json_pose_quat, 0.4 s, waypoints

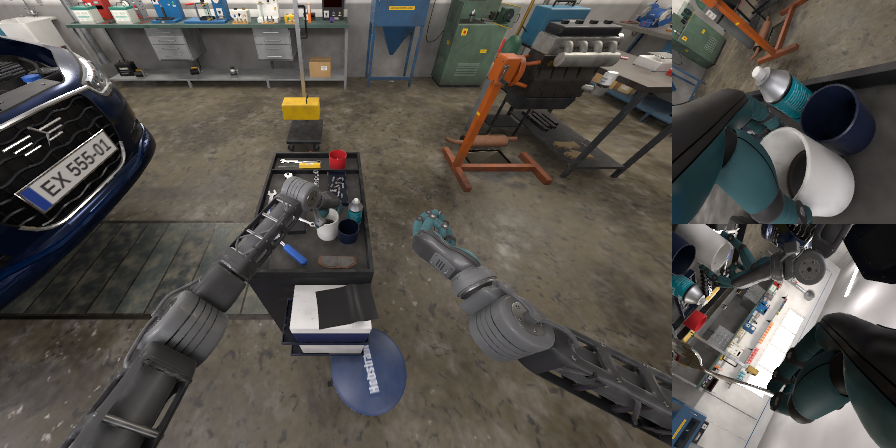R 546 -208 1136, 94 -34 0, 34 94 0, 0, tips 15 39 124, 24 50 125, 6 52 125, -10 43 56. L 743 32 910, 13 14 -98, -69 72 1, 71, tips 15 -5 125, 24 -91 126, 6 -91 125, -10 -41 59. Base. Head 0 50. Camera 237 0 1486, 64 0 -77, 0 -100 0
{"right": {"position": [0.546, -0.208, 1.136], "rotation": [0.695, 0.122, 0.698, -0.121], "gripper": 0.000, "thumb": [0.015, 0.039, 0.124], "index": [0.024, 0.050, 0.125], "middle": [0.006, 0.052, 0.125], "ring": [-0.010, 0.043, 0.056]}, "left": {"position": [0.743, 0.032, 0.910], "rotation": [0.089, -0.370, 0.924, 0.041], "gripper": 0.071, "thumb": [0.015, -0.005, 0.125], "index": [0.024, -0.091, 0.126], "middle": [0.006, -0.091, 0.125], "ring": [-0.010, -0.041, 0.059]}, "base": [0.000, 0.000, 0.000], "head": [0.001, 0.872]}

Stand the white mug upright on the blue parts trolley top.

{"right": {"thumb": [0.018, 0.054, 0.119], "index": [0.022, 0.043, 0.122], "middle": [0.006, 0.046, 0.122], "ring": [-0.010, 0.042, 0.056]}, "left": {"position": [0.743, 0.032, 0.974], "rotation": [0.088, -0.370, 0.924, 0.038], "gripper": 0.056, "thumb": [0.016, -0.037, 0.120], "index": [0.023, -0.075, 0.125], "middle": [0.006, -0.076, 0.123], "ring": [-0.010, -0.042, 0.056]}, "head": [0.003, 0.873]}
